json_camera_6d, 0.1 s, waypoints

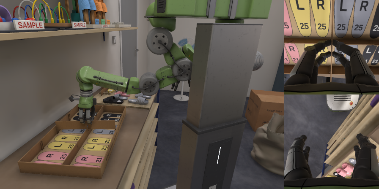R 289 -53 1306, -1 93 35, -92 13 -37, 126, tips 18 -74 147, 18 74 147, -18 74 147, -18 -74 147. L -289 142 976, -7 93 36, 9 -36 93, 0, tips 18 7 146, 18 -7 147, -18 -7 146, -18 8 146. Base. Camera 575, 1 -93 -36
{"right": {"position": [0.289, -0.053, 1.306], "rotation": [0.391, 0.330, -0.859, -0.920, 0.130, -0.369], "gripper": 0.126, "thumb": [0.018, -0.074, 0.147], "index": [0.018, 0.074, 0.147], "middle": [-0.018, 0.074, 0.147], "ring": [-0.018, -0.074, 0.147]}, "left": {"position": [-0.289, 0.142, 0.976], "rotation": [-0.994, -0.098, 0.055, 0.087, -0.357, 0.930], "gripper": 0.000, "thumb": [0.018, 0.007, 0.146], "index": [0.018, -0.007, 0.147], "middle": [-0.018, -0.007, 0.146], "ring": [-0.018, 0.008, 0.146]}, "base": [0.000, 0.000, 0.000]}

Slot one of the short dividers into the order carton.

{"right": {"position": [0.289, -0.054, 1.306], "rotation": [0.391, 0.332, -0.859, -0.920, 0.129, -0.369], "gripper": 0.126, "thumb": [0.018, -0.074, 0.147], "index": [0.018, 0.074, 0.147], "middle": [-0.018, 0.074, 0.147], "ring": [-0.018, -0.074, 0.147]}, "left": {"position": [-0.286, 0.155, 0.981], "rotation": [-0.992, -0.121, 0.047, 0.088, -0.358, 0.930], "gripper": 0.000, "thumb": [0.018, -0.001, 0.142], "index": [0.018, 0.007, 0.140], "middle": [-0.018, 0.006, 0.140], "ring": [-0.018, -0.005, 0.141]}, "base": [0.000, 0.000, 0.000]}
